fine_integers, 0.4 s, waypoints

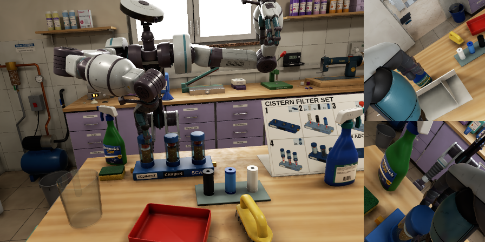R 667 13 163, -1 2 -100, -95 -32 0, 49, tips 21 21 153, 30 93 155, 6 88 155. L 430 564 488, 0 0 -100, -100 0 0, 119, tips 21 14 152, 30 -130 154, 6 -130 154. Base. Camera 1613 166 522, -95 0 -31, 2 100 -7
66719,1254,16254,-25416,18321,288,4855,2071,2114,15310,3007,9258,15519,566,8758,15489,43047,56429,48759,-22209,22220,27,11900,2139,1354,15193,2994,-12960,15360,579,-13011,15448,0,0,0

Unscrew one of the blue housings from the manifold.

66698,1030,16330,-27841,14677,27,3352,2353,4355,14906,2961,7596,15203,645,7959,15250,43047,56305,48826,-22203,22216,9,11900,2138,1354,15193,2994,-12960,15360,579,-13011,15448,16,9,1
